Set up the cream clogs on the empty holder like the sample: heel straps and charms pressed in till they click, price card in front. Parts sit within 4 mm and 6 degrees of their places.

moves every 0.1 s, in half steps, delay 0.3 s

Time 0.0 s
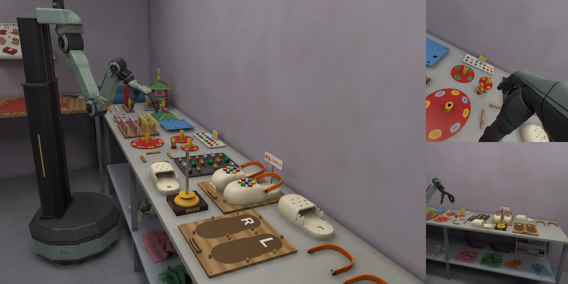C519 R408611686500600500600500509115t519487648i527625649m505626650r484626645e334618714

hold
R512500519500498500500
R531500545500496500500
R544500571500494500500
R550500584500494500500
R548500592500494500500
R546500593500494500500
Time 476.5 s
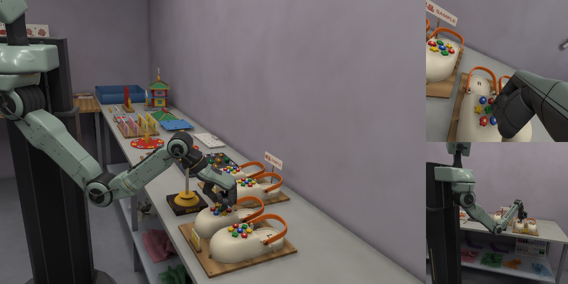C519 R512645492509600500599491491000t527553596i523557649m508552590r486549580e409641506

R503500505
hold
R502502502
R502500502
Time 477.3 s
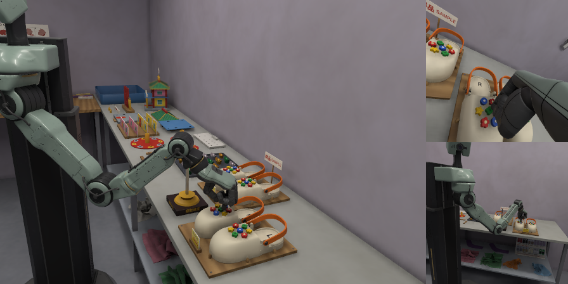C519 R513645493509600500599491491000t527553596i523557649m508552590r486549580e409641507

R500500500
Ri499502500
hold
hold
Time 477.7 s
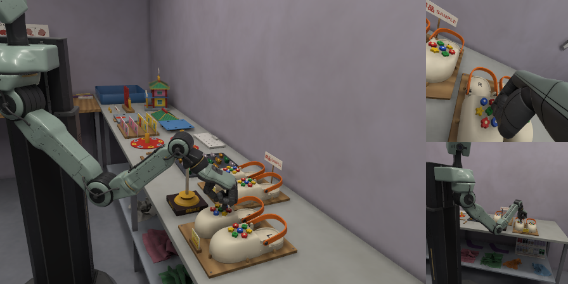C519 R513646493509600500599491491000t527553596i523557649m508552590r486549580e409641507

R502500502i499503501
R504500503500502502500
R504500503
hold
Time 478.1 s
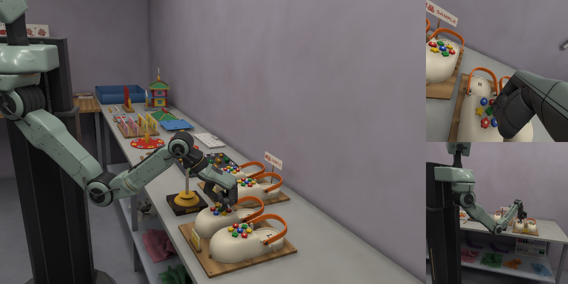C519 R513646493509600500599491491000t527552597i523557649m508552590r486549580e409641507

hold
hold
hold
hold
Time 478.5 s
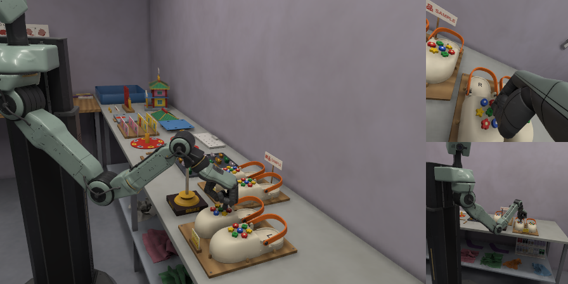C519 R514646494508600499599492490000t527553596i523558649m508552590r486549580e410640507

R500500498i499501500
hold
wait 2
Ri499503501
hold
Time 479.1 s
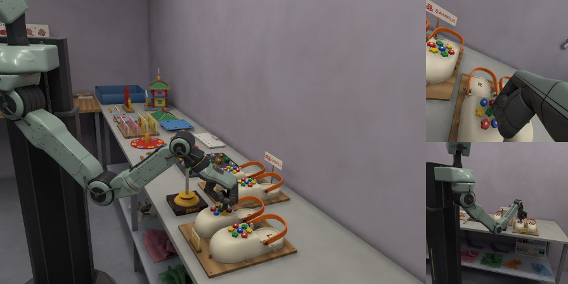C519 R514646494508600499599492490000t527553597i523557649m508552590r486549580e410640507

Ri499502500
hold
Ri499500500
Ri500499500
Ri500498500
Ri500499500
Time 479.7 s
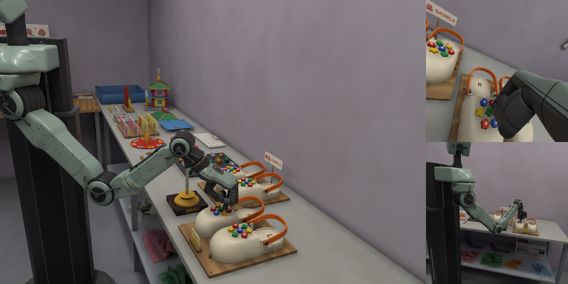C519 R514646494508600499599492490000t527553596i523558649m508552590r486549580e410640507

hold
R498500500
Ri500501500
hold
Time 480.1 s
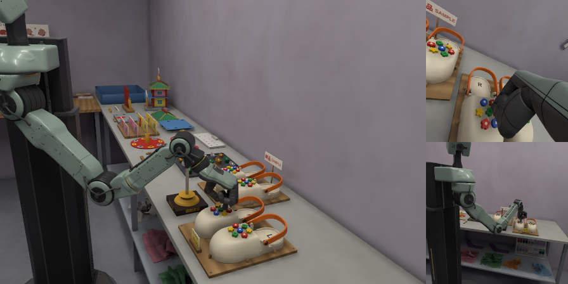C519 R514646494508600499599492490000t527553596i523557649m508552590r486549580e410640507

Ri500499500
hold
hold
R500490500
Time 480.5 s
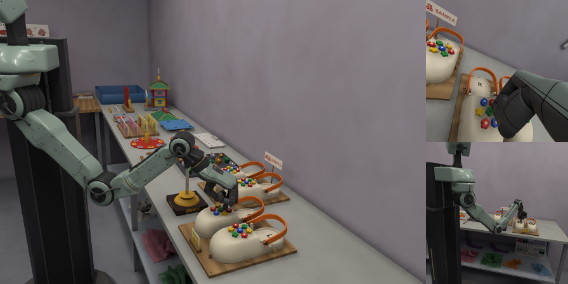C519 R513646493508600499599492490000t527553596i523558649m508552590r486549580e409640507

R498480500
R483482503498498498500i500501500
R469492504i500501500
R477510503
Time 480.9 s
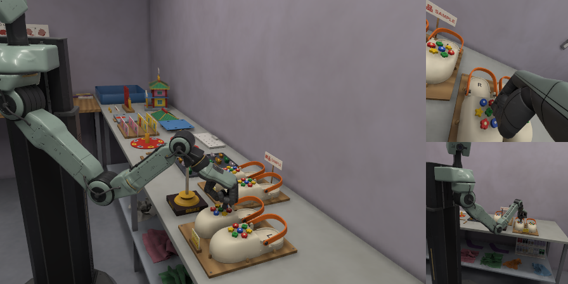C519 R513643493508600499599492490000t527553596i523557649m508552590r486549580e410639507

R492526500
R500536500
R500538500i499504501
R498546500i499504502
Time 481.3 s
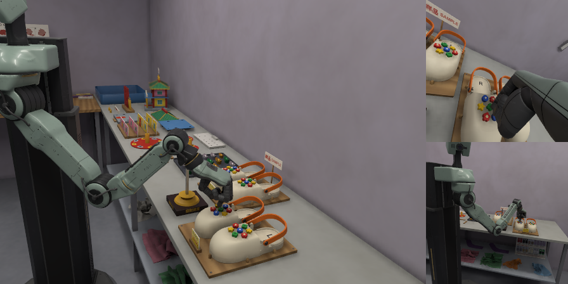C519 R509645494510600499599490491000t527553596i523557649m508552590r486549580e407643507

R498546500i499505502
R498514500501500506500
R498482500i499503501
R502476500
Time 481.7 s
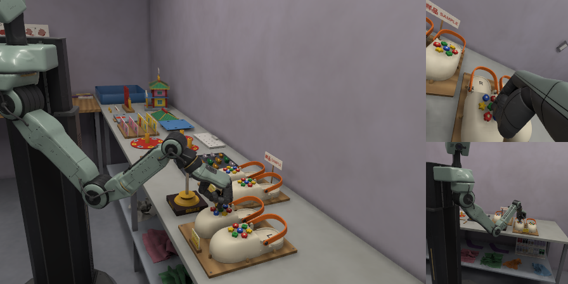C519 R509645494512599499599488491000t527553596i524555648m508552590r486549580e405644507

Ri500499500
Ri500499500
hold
hold
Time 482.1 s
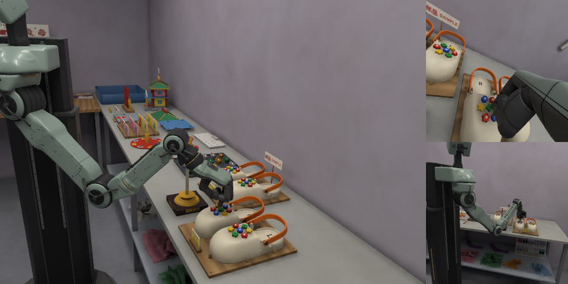C519 R509642494509600499599491491000t527553596i523559649m508552590r486549580e408642507

hold
R509472477
R520452453
R534466427
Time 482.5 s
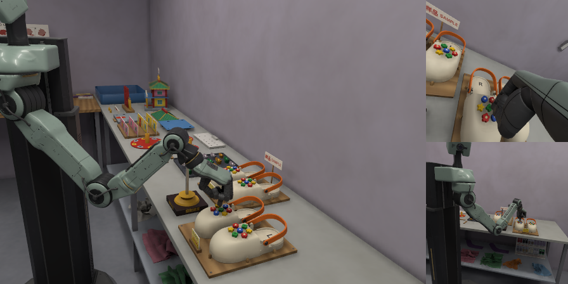C519 R509642494509600499599491491000t527553596i523558649m508552590r486549580e408642507

R541490411
R545500401
R543502403
R539508410
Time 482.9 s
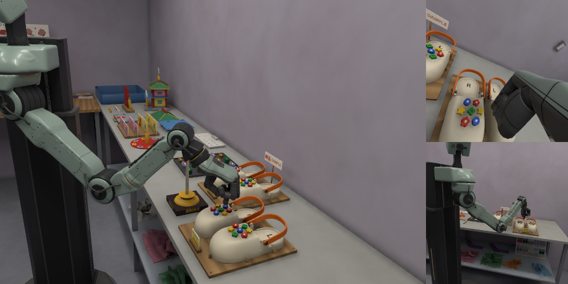C519 R516636479509600499599491491000t527553596i523558649m508552590r486549580e415632498

R535516423
R522526452
R510532480
R503522495
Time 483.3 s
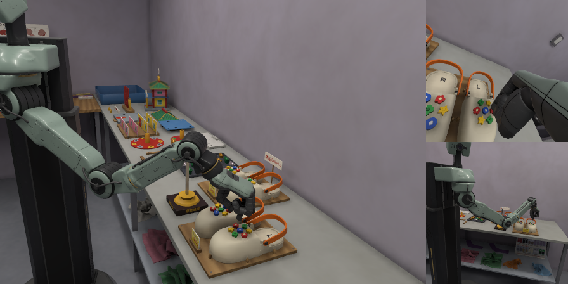C519 R525638460508600500599492491000t527553596i523558649m508552590r486549580e419621488

hold
hold
hold
hold
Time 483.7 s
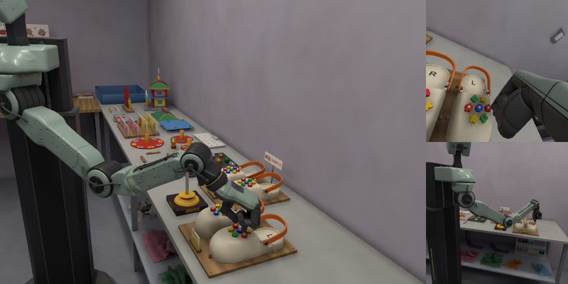C519 R527642457509600499599491491000t527553596i523558649m508552590r486549580e418621487

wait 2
R510504500
R520510500
R516512499
R506512499500500500500
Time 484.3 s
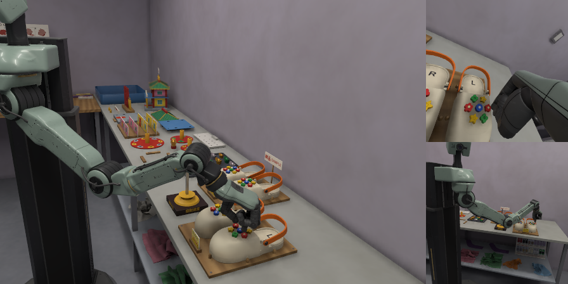C519 R527642457509600499599491491000t527553596i523558649m508552590r486549580e419620487

R500510500
R498508502
hold
hold
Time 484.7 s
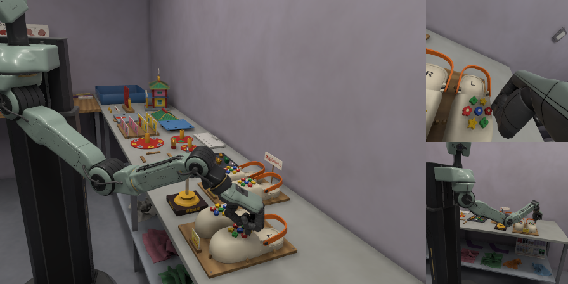C519 R530645457509600499599491491000t527553596i523558649m508552590r486549580e420619487

hold
hold
R498500498
hold
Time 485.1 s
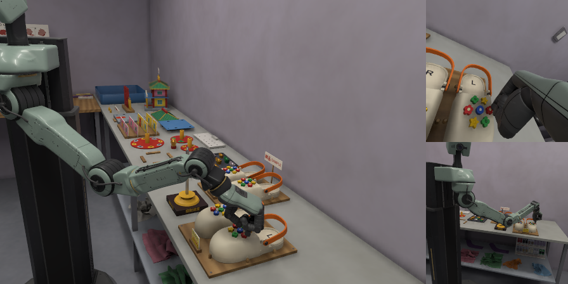C519 R529646457509600499599491491000t527553596i523558649m508552590r486549580e419620487

hold
hold
hold
hold
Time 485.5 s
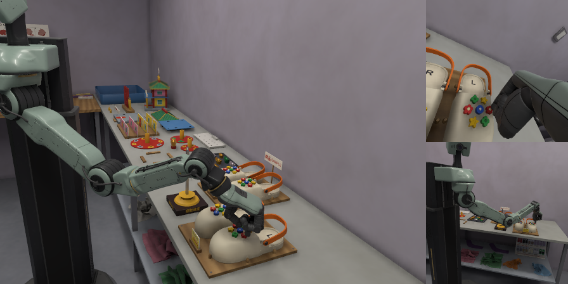C519 R529645457509600499599491491000t527553596i523558649m508552590r486549580e419620487

hold
R500490500
R497482504
R489486524
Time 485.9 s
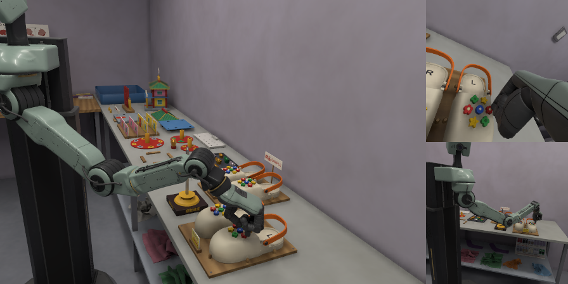C519 R529645457509600499599491491000t527553596i523558649m508552590r486549580e419620487

R480496547
R478500557
R479502551
R485508532502500502500
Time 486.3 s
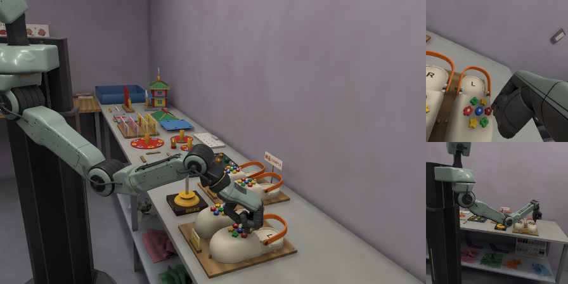C519 R528643460509600499599491491000t527553596i523558649m508552590r486549580e418623490

R496514509
R500512498
R500508498
hold
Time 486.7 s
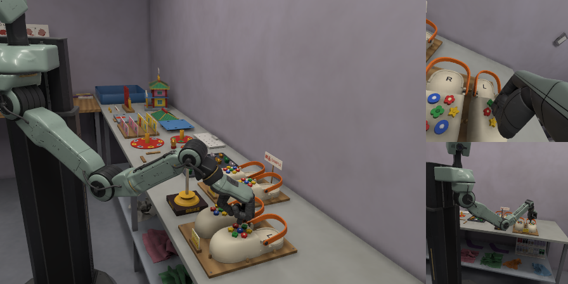C519 R524644469509600499599491491000t527553596i523558649m508552590r486549580e416628494

hold
R498502500
hold
hold
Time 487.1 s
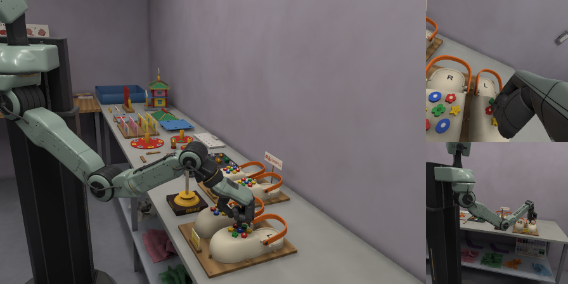C519 R524645469509600500599491491000t527553596i523558649m508552590r486549580e416628494

R498502498
hold
hold
hold
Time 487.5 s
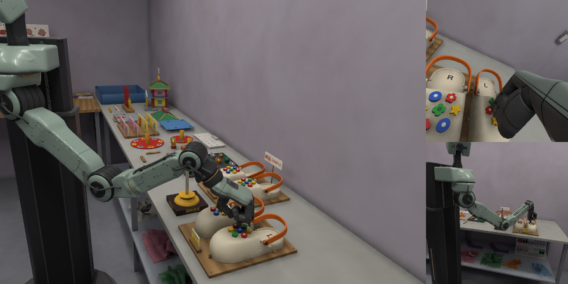C519 R524646469509600500599491491000t527553596i523558649m508552590r486549580e416628494

hold
hold
R498490500
R496482497
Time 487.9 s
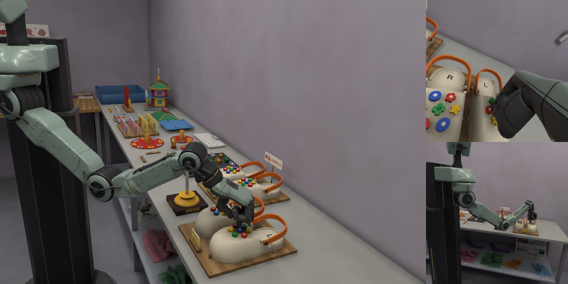C519 R524646469509600500599491491000t527553596i523558649m508552590r486549580e416628494

R491484476
R483492454
R479498444500500498500
R479502446
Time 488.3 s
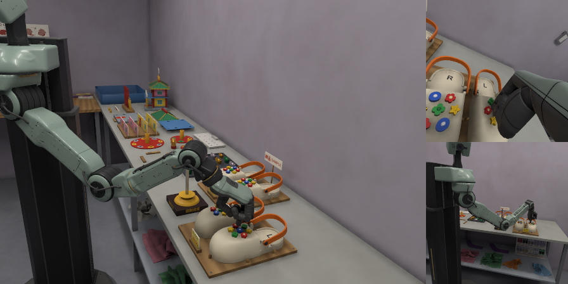C519 R523644468508600499599492491000t527553596i523558649m508552590r486549580e416628492

R486506468
R496512491
R500512500
R500508502
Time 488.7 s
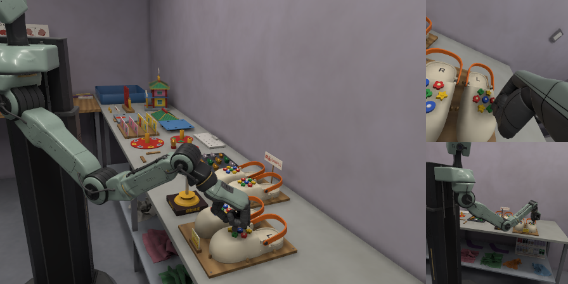C519 R519643456509600500599491491000t527553596i523558649m508552590r486549580e413628487

hold
R500504500
hold
R502504500
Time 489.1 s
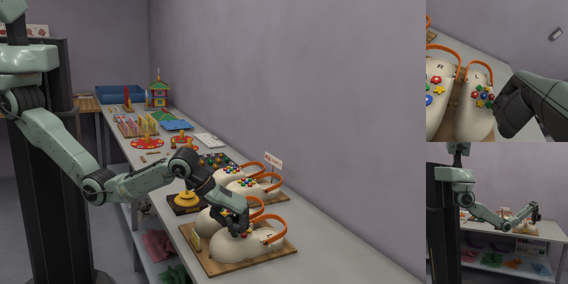C519 R519645456510600499599490491000t527553596i523558649m508552590r486549580e413629487

hold
hold
hold
hold
